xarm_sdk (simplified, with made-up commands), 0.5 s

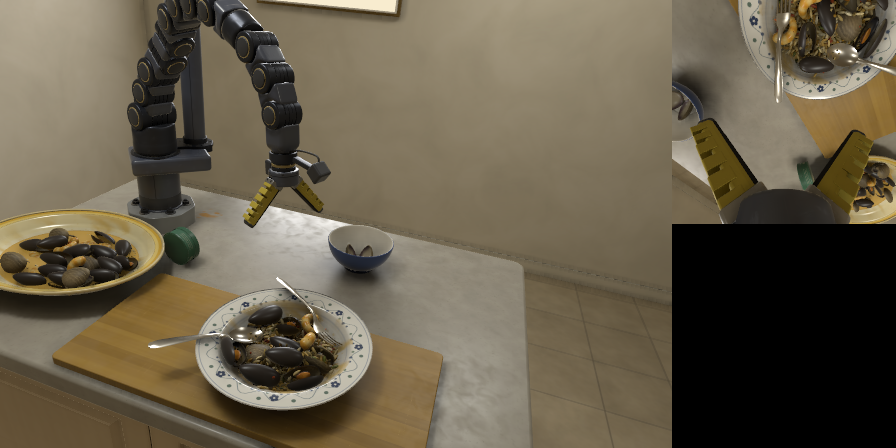R 479 153 211, 11 2 -99, 15 -99 0, 88. Camera 1132 -98 558, -79 42 -45, 43 90 8
arm.set_servo_cartesian([478.8, 153.0, 211.5, -179.7, -6.3, 8.6])
arm.set_gripper_position(848)

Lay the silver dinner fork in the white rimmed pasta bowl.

arm.set_servo_cartesian([470.3, 148.8, 225.4, -180.0, -4.1, 8.7])
arm.set_gripper_position(850)
